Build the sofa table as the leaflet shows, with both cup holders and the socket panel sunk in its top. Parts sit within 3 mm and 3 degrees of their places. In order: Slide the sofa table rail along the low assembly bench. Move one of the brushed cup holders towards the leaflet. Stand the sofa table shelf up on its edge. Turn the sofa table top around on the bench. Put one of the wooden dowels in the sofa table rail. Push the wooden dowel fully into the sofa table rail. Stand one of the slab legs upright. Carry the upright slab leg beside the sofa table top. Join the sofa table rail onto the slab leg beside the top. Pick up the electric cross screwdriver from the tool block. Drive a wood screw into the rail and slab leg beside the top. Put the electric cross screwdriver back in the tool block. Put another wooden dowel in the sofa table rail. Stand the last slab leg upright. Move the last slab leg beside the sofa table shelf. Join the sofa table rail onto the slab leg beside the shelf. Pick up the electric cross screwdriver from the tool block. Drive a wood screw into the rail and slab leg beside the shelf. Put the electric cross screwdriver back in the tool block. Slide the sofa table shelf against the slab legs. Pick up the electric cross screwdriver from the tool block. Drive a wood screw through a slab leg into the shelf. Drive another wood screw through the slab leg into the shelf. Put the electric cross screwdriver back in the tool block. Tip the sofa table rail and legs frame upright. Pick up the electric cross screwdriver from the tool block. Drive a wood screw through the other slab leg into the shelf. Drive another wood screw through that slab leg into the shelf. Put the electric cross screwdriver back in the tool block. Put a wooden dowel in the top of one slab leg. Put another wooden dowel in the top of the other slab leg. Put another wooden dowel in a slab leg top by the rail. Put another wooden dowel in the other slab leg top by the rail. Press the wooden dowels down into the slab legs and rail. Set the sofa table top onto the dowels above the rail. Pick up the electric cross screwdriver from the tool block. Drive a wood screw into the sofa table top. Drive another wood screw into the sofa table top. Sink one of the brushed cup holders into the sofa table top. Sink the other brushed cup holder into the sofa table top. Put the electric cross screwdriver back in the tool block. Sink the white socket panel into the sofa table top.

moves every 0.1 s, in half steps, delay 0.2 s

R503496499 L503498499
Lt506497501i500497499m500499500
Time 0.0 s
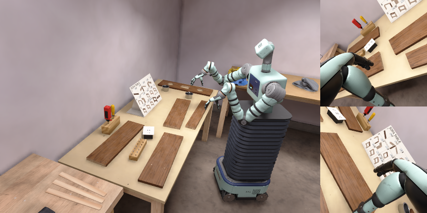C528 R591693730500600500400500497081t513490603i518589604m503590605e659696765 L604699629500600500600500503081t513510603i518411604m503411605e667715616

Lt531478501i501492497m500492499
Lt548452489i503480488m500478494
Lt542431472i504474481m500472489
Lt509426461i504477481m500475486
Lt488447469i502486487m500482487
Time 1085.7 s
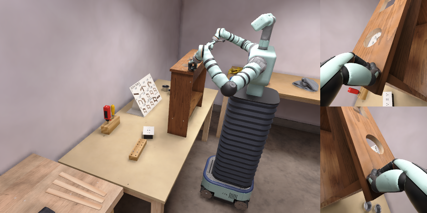C528 R611625756498600498403498477000t529557583i517536553m505534553e698609782 L555625618501600503555502416000t529443583i518464553m505466554e596621544

Rt499495506 Lt499505506
Rt499494507 Lt499506507
R499502502 L500502500
R499496502 L500496500496500501500t499506508
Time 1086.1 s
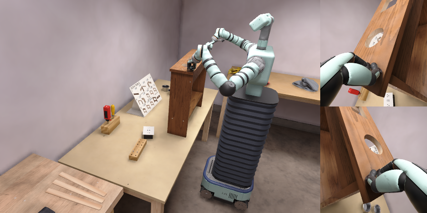C528 R610625757498600498403497477000t529556583i517535554m505534553e699608782 L554625618500600503555503416000t530443583i517465554m505466554e597621544

R499486502t499494507 L502486501494500500500t499507508
R504474499503500497500 L504474499494500500500t498506507
R507470498503500497500t500499501 L507470498t499505504
R506474496t500503497 L507474498497500501500t500498497
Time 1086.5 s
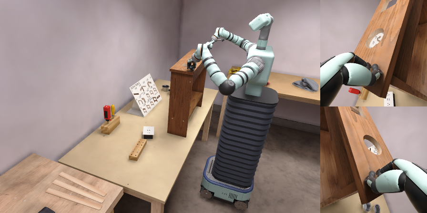C528 R610624757498600499403498478000t529552588i517535554m505534553e698607782 L554624619500600501555501416000t529447588i517465554m505466554e596618544

R505484497t500504495 L507484498t501496495
Lt500495495
Lt500497497
Lt500498498
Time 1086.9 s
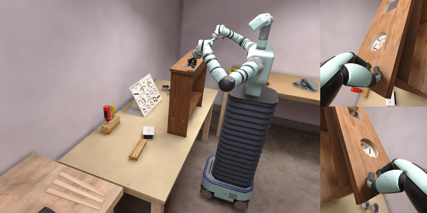C528 R610619757500600500403500478000t528553588i517535554m505534553e698603782 L555619618500600498555499416000t529448589i517465554m505466554e595613544

hold
R496496499 L496496501
R489496503 L489496503
R476498509 L478498510e482510522
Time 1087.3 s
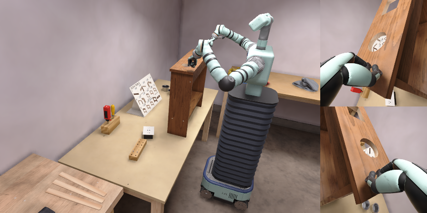C528 R610619757500600500403500477000t528554586i517535554m505534553e698603782 L555619619500600499555499416000t529446586i517465554m505466554e595613544

R464500514 L464498514e475514532
R454498519 L452498518502500501500
R450498519 L450498519
R452496518 L452496518
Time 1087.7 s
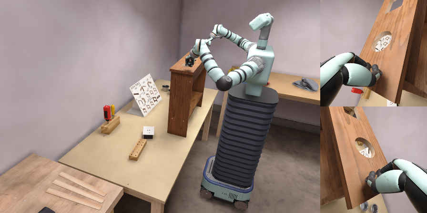C528 R605619759500600500403500477000t528554586i517535554m505534553e691605782 L549619621500600499555499416000t529446586i517465554m505466554e591615548

R457496517502500501500 L455496517
R464496514 L466496514502498501500
R476496509 L479496508
R491496503 L489496503501500503500
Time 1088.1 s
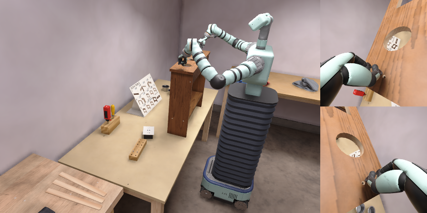C528 R593619763501600500403501477000t528554586i517535554m505534553e680607781 L538619625501600499555499416000t529446586i517465554m505466554e585615557

R500496500
R503496499
hold
hold
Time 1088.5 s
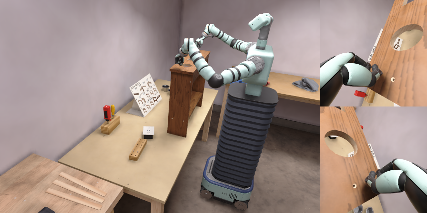C528 R590619765501600500403501477000t528554586i517535554m505534553e677607780 L534619627501600500555500416000t529446586i517465554m505466554e584615559

R503504499e494512498 L500506500
R503516499 L500516500
R502522501 L503520499
R502520501 L503520499
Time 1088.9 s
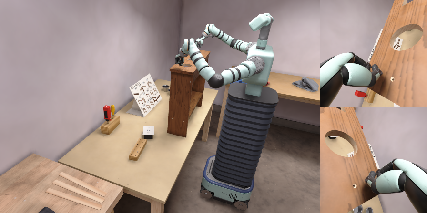C528 R590620765500600500403500477000t528554586i517535554m505534553e676608780 L534620627500600500555500416000t529446586i517465554m505466554e584616559

R503520499 L503520499
R500520500 L500520500e502522507
R498522499 L500522500
R496526501t501500502 L497526503
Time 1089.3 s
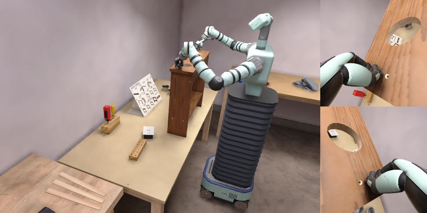C528 R589625765500600500403500477000t528554585i517535554m505534553e677612780 L534625627500600500555500416000t529445585i517465554m505466554e585619559

R491534501t501499502 L492532506
R489542503 L490540505
R487544502t502498504 L489544507t501504505
Rt502497505 Lt501505506
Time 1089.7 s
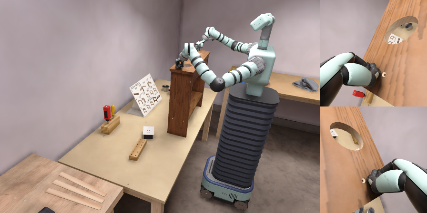C528 R590626765499600500403499477000t528558582i517536553m505534553e677613780 L535626626500600502555502417000t528442582i517465553m505466554e585622560

Rt502496505 Lt501506507
Rt502495506 Lt501507508
Rt502494507 Lt502508508
R485538499 L489538509t502508509
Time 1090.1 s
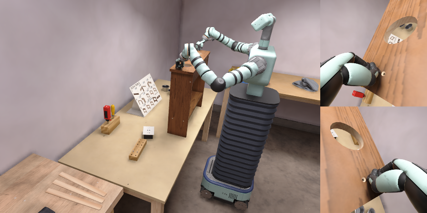C528 R591626765498600498403498477000t528559581i518536553m505534553e676614780 L535626626500600503555502416000t528441581i518464553m505466554e585622560

R487530500t502493508 L489530509t502509509
R487516500 L491516508t502509509
R490498499t502492508 L494498506t502509510
R494482498t502492508 L497482503t501508508
R501468498t502493507 L500468500t501507507
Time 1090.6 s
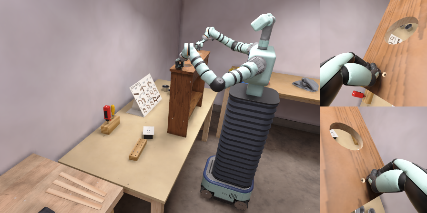C528 R590626765499600499403499477000t529557583i518536553m505534553e676613780 L534625626500600502555502416000t529443583i517465553m505466554e585621560

R508462496t501498503 L505462497
R512466495t499503497 L513466494t499497497e494484506
R512478495t498505495 L513478494t499494495
hold
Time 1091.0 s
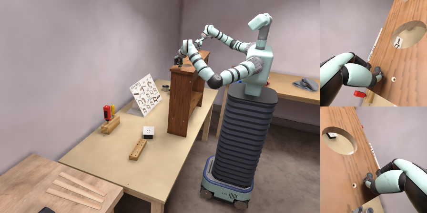C528 R588621765501600500403501477000t531549591i517535554m505534553e676609780 L533620627501600500555500416000t530451591i517465554m505466554e583616559

Lt500497497
R497500501
Rt500501499
hold
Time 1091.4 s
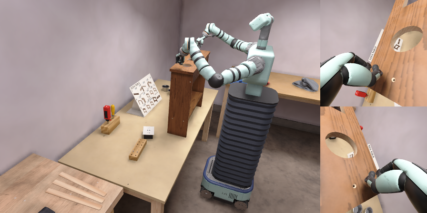C528 R590618765500600500403500477000t529554586i517535554m505534553e676607780 L534618626500600500555500416000t529446587i517465554m505466554e583615560

R507494498 L504496495
R513488498 L502490488
R518482497 L497484478500498500500
R520478498 L488482465500494500500
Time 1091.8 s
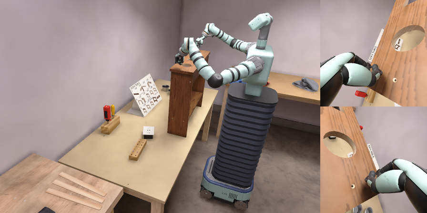C528 R590618765500600500403501477000t529554586i517535554m505534553e676607780 L534618626500600500555500416000t529446586i517465554m505466554e583615560

R521474499 L481482454500490500500
R523474499 L477486442501484503500
R521476499 L473490433501478504500
R514484496 L475500429499472504500e519502473
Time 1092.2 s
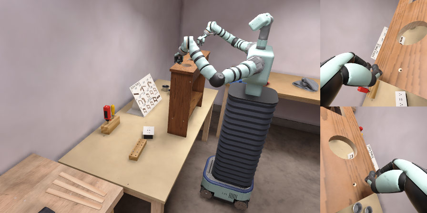C528 R593614765500600500403500477000t529554586i517535554m505534553e679604781 L531615619500600500558500419000t529446586i517465554m505466554e585613557

R507492498 L476508431499466504500e521508473
L475512435501464504500e521508475
L475512435501464504500e520506477
L475514435499462504500
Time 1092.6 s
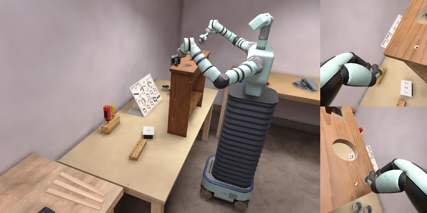C528 R596610764500600500403500477000t529554586i517535554m505534553e681602781 L525615604498600501574502433000t529446586i517465554m505466554e589613550

L475514435499462504500
L477514436501464504500
L477512434501464504500
L477512434499462504500
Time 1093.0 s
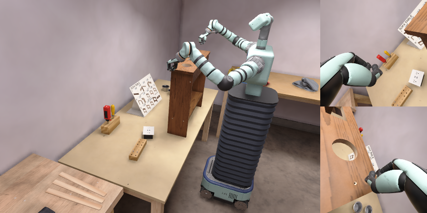C528 R596611765500600500403500477000t529554586i517535554m505534553e681602781 L519618591495600500588504454000t529446586i517465554m505466554e594613545

L475514435499462504500e508508494
L475514435501464504500
L475514435501464504500
L475512435498462506500
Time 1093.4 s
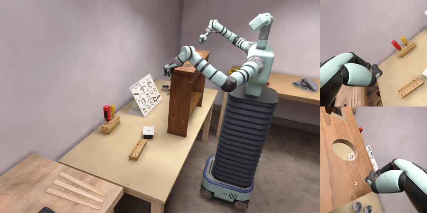C528 R596610764500600500403500477000t529554586i517535554m505534553e681602781 L512622574493600499598507484000t529446586i517465554m505466554e597614542

L477512436498462506500
L477512436499464504500
L476514438499464504500
L474512437501462504500
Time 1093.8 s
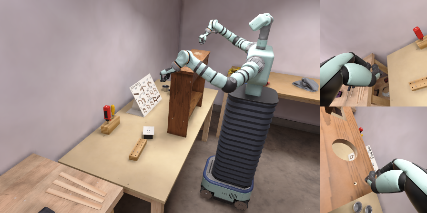C528 R596611765500600500403500477000t529554586i517535554m505534553e681602781 L506625560490599497599510513000t529446586i517465554m505466554e597614541

L475512439501464504500
L481510450499470504500
L485508462497476503500
L490504474499484504500
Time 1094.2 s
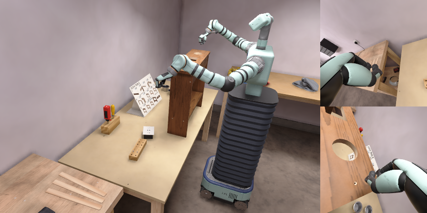C528 R596611765500600500403500477000t529554586i517535554m505534553e681602781 L500629545489599495591512539000t529446586i517465554m505466554e595614544

L495500484499490502500
hold
hold
hold
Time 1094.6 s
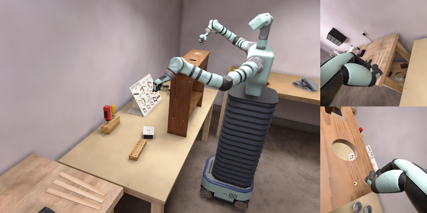C528 R596611764500600500403501477000t529554586i517535554m505534553e681602781 L497631538488599493585513551000t529446586i517465554m505466554e592613547

hold
hold
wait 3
Lt499505506i500504512m500501505
Lt498522516i500498536m500499522
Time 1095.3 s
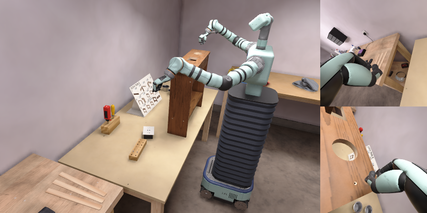C528 R596611764500600500403501477000t529554586i517535554m505534553e681602781 L497631538488599493585514552000t529446586i517465554m505466554e592613547

Lt492544519i501471550m499475545
Lt488553512i502444538m499455544
Lt486544503i501449515m499447527
Lt490526497i499472499m500468507
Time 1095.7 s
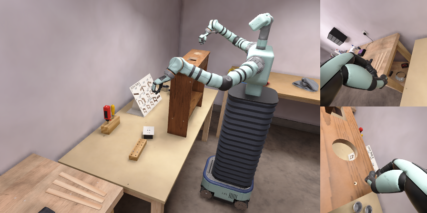C528 R596611765500600500403501477000t529554586i517535554m505534553e681602781 L497631538488599493585514552008t525475604i518453600m504457590e592613547

Li499490497m500483500
Lm500493499
hold
B500502497
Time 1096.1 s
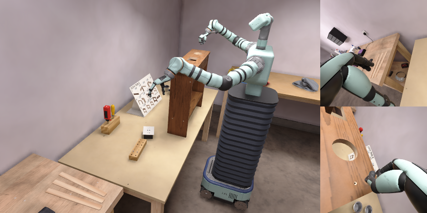C528 R596611765500600500403501477000t529554586i517535554m505534553e681602781 L497631538488599493585514552081t514509604i518413605m504413606e592613547

B499510489
B497521476
B496531462
L499506483502498501500 B495540451
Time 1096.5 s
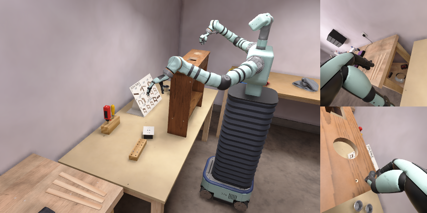C528 R599611765500600500402500480000t529554586i517535554m505534553e683602779 L493630542488599492586514549081t513510603i518414605m504411605e590613546

B495549442
B495556435
B495559430
B495560428
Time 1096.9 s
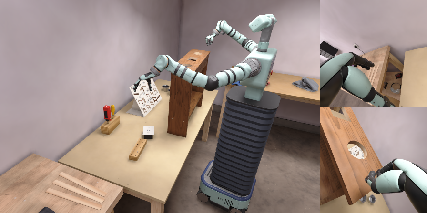C528 R613610756500600500400500496000t529554586i517535554m505534553e696602760 L473630552487599495592514536081t513510603i518414605m504411605e571614543

L499496504 B494559429
B495556433
B495551439
B495543448
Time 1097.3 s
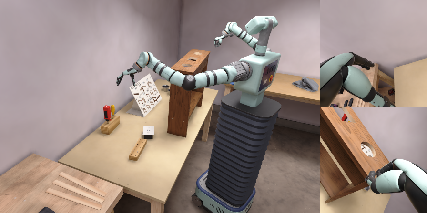C528 R628610742501600500402501518000t529554586i517535554m505534553e711602728 L447631574486599498598514515081t513510603i518414605m504411605e541614544

B496534459
B497525471
B499513484
hold
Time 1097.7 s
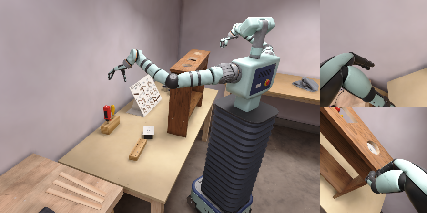C528 R636610731501600500405501532000t529554586i517535554m505534553e718602703 L432631592486599500599514500081t513510603i518414605m504411605e520613549

B500500500
B499501499
B499502497
B500503496
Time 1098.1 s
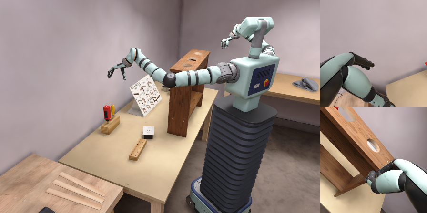C528 R639611731500600500406500534000t529554586i517535554m505534553e719602698 L432630596486599500599514498081t513510603i518414605m504411605e516613550

B500505495
B499506494
B499506493
B499506492
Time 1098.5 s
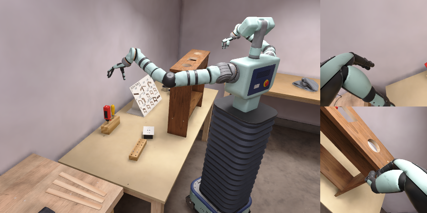C528 R639610729501600500406500535000t529554586i517535554m505534553e719602696 L430631597486599501599514497081t513510603i518414605m504411605e515613550

B499507491
B499508491
B499509490
B498509489
